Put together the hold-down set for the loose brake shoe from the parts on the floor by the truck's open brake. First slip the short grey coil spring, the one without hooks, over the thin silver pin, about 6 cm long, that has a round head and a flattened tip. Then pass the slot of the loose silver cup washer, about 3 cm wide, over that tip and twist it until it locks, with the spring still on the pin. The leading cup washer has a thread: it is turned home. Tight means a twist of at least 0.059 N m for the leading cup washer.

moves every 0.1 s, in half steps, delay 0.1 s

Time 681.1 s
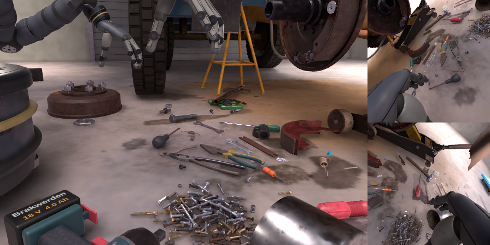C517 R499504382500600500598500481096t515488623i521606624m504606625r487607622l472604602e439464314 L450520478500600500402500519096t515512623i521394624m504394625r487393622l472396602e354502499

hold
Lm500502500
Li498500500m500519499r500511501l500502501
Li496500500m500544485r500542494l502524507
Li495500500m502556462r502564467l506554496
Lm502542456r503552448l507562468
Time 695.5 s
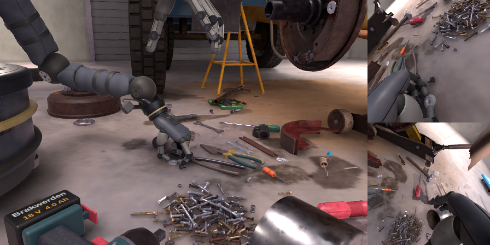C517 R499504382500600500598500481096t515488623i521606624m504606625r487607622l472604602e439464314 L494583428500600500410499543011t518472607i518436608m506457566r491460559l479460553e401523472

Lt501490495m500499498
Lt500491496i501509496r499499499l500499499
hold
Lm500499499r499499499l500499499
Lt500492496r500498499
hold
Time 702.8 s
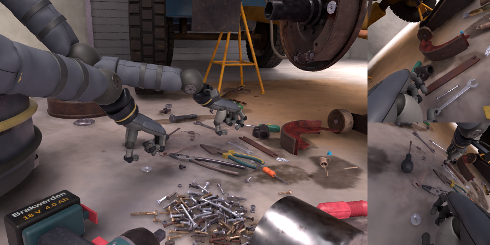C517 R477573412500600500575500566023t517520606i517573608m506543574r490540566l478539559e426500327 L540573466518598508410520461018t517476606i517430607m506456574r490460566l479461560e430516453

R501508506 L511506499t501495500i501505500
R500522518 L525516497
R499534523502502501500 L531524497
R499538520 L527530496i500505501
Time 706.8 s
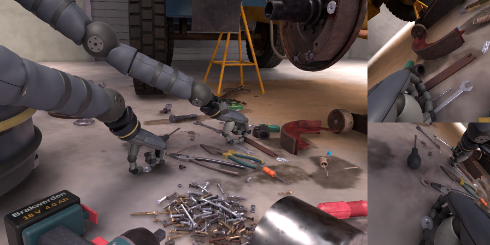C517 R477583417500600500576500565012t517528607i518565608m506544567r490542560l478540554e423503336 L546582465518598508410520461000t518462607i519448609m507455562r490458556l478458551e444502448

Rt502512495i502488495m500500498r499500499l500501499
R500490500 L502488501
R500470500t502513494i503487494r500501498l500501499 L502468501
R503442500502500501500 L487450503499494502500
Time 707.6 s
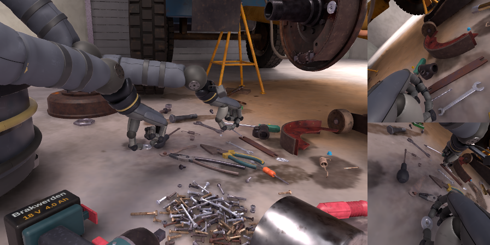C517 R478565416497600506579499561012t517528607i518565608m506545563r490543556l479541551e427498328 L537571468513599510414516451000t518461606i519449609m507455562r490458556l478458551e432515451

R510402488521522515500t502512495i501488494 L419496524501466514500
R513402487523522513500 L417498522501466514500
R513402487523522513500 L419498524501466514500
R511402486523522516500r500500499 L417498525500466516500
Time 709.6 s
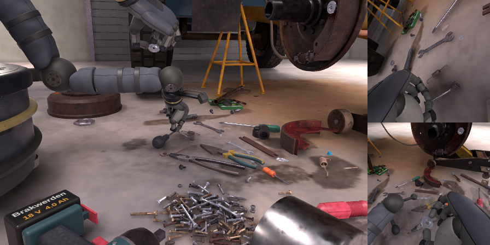C517 R483507411483583553597506522012t517528607i517565608m507545563r490543556l478542551e431486310 L495577479479597509461500408000t518461606i519449609m507455562r490458556l478458551e414526450

L515506494496500489500e500498513
L515506491495500491500e501498506
L516506493495500488500
L514504493493500484500
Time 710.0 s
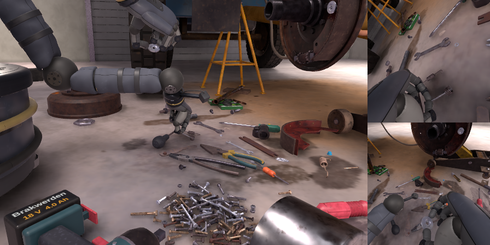C517 R483507411483583553597506522012t517528607i517565608m507545563r490543556l478542551e431486310 L499578477486599506460500408000t518461606i519449609m507455562r490458556l478458551e414525452

L508500496491500477500
L507496498487500471500
L504494498487500469500
L503492500485500467500e454512519
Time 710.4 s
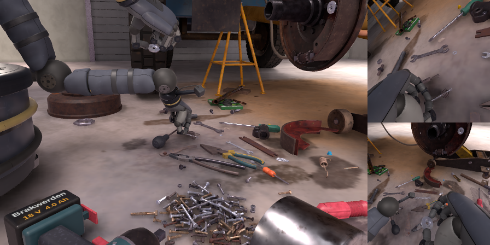C517 R483507411483583553597506522012t517528607i517565608m507545563r490543556l478542551e431486310 L501578476504600498460500408000t518461606i519449609m507455562r490458556l478458551e409527452

L503490500485500467500e452508533
L506488499487500466500e456504539
L504488498487500466500e457504527
L504486498487500469500e458502525
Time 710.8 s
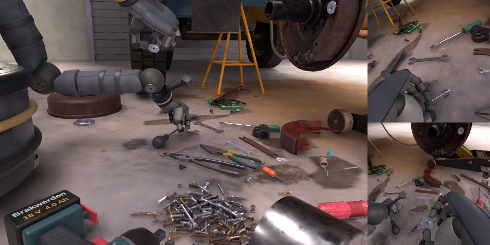C517 R483507411483583553597506522012t517528607i517565608m507545563r490543556l478542551e431486310 L503576475528595488460500408000t518461606i519449609m507455562r490458556l478458551e399529458

L504484498486500470500t503478484i506522480r500499500e464500528
L504488498487500474500e469500519
L503492500491500480500e476502507
L501494498495500488500e487502500
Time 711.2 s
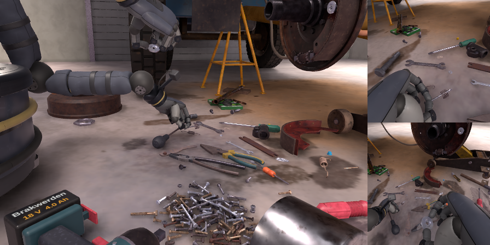C517 R483507411483583553597506522012t517528607i517565608m507545563r490543556l478542551e431486310 L505573475547586480461500408000t518461606i519449609m507455562r490457556l478458551e392529463

hold
L500500500
hold
hold
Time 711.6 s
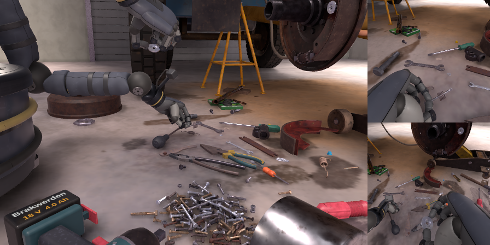C517 R483507411483583553597506522012t517528607i517565608m507545563r490543556l478542551e431486310 L505572474550584478461499408000t518461606i519449609m507455562r490457556l478458550e390529463

hold
R497516510 L492488488501506496500
R494532521 L483474473501512493500
R491542526 L473460460499520492500
R492542529 L467448449499524489500
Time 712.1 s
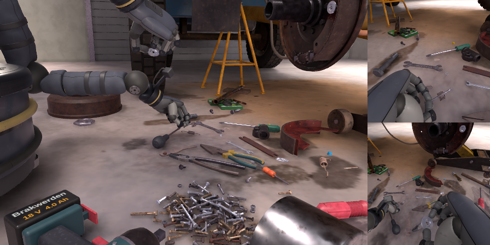C517 R483511413483583553597506522012t517528607i517565608m507545563r490543556l478542551e431488311 L503570472551583476457501410000t518461606i519449609m507455562r490457556l478458550e387530464

R493538525503502500500 L463442441499528486500e445488532
R495532519 L463438438497530485500e448484538
R495516512 L463438438497530485500e453482539
L461438437497530485500
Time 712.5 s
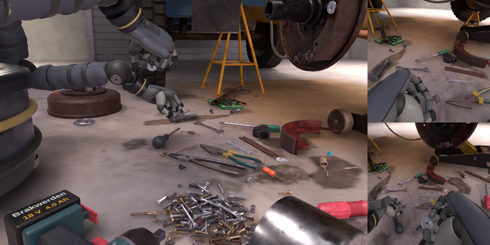C517 R481519418483582554598506521012t517528607i517565608m507545563r490543556l478542551e429492315 L496558460553578466440505420000t518461606i519449609m507455562r490457556l478458550e376527470

L461438440500532484500
L461440440500530484500
R501500498 L464444442499528486500
L468448448497526487500
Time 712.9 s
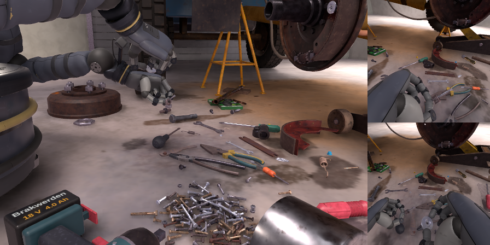C517 R481519419483582554598506521012t517528607i517565608m507545563r490543556l478542551e429492316 L487544446552572454425512435000t518461606i519449609m507455562r490457556l478458550e367523477

L473454454496524489500
L476462463498520490500
L481470469499516492500
L486476476499512494500e499486520
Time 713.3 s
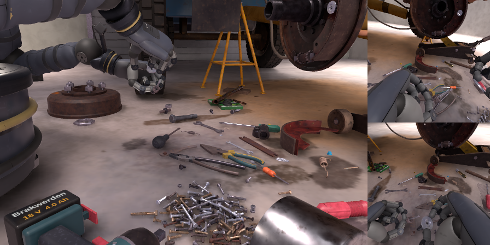C517 R481520419483582554598506521012t517528607i517565608m507545563r490543556l478542551e429492315 L481534436549567444416518448000t518461606i519449609m507455562r490457556l478458550e364519483

L493486486e503490515
Le502496507
hold
hold
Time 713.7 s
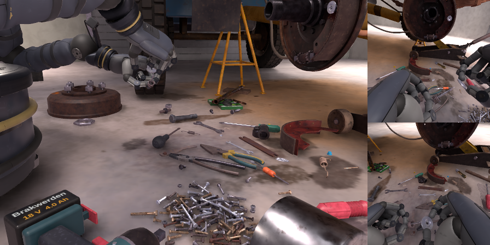C517 R481520419483582554598506521012t517528607i517565608m507545563r490543556l478542551e429492315 L479531432548565441414520453000t518461606i519449609m507455562r490457556l478458550e364517485

R502502510502498501500
R504506517503498503500
R503510518503498503500
R501512514503500503500
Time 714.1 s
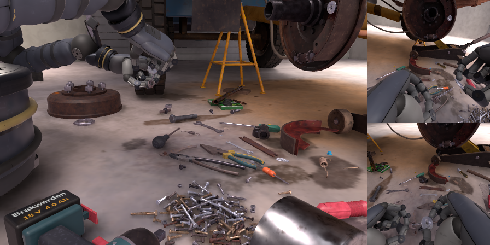C517 R482520420482582555597506522012t517528607i517565608m507545563r490543556l478542551e430492317 L479531432548565441414520453000t518461606i519449609m507455562r490457556l478458550e364517485

R500510510
R499508504
R497506503
R499504502
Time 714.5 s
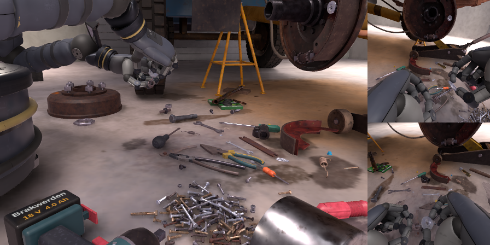C517 R482522423481581556597507522012t517528607i517565608m507545563r490543556l478542551e429493319 L479531432548565441414520453000t518461606i519449609m507455562r490457556l478458550e364517485

R500504500
R501504498
hold
R501502496
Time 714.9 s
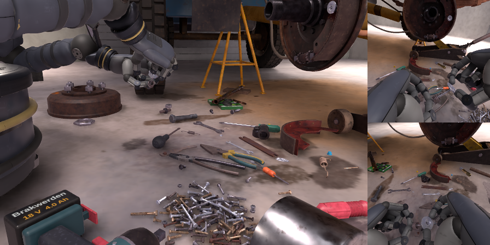C517 R482523423481581556597507522012t517528607i517565608m507545563r490543556l478542551e429494319 L479531432548565441414520453000t518461606i519449609m507455562r490457556l478458550e364517485

R501502496509500502500
R501504498518500507500
R500504500522498508500
R500502503524498509500e481526495
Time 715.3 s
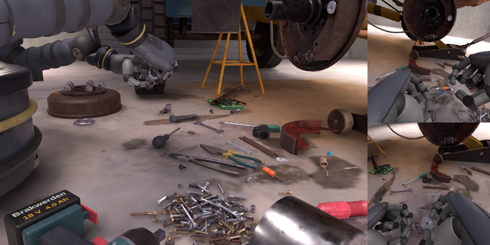C517 R482524422479577561597508523012t517528607i517565608m507545563r490543556l478542551e428495318 L479531432548565441414520453000t518461606i519449609m507455562r490457556l478458550e364517485

R499504504525498510500
R498504506524500509500
R497504503515500504500
R497504503506500502500t501509496i502491496
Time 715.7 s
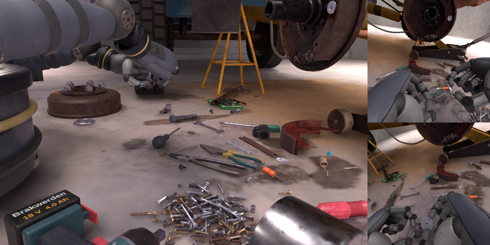C517 R481524424474564573596510526012t517528607i517565608m507545563r490543556l478542551e424500317 L479531432548565441414520453000t518461606i519449609m507455562r490457556l478458550e364517485

Rt500505497i501494497l500500499
R499502504t500504498i501495498
hold
Rl501500500
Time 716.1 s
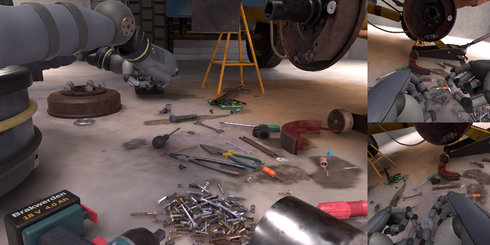C517 R481524424473561574596510526012t517528607i517565608m507545563r490543556l478542551e423501317 L479531432548565441414520453000t518461606i519449609m507455562r490457556l478458550e364517485

Rt501506498i501493497
Rt501507497i501492496
Rt501509496i502491495
Rt501510496i502490495 Le513482529
Ri502489495 Le527464556
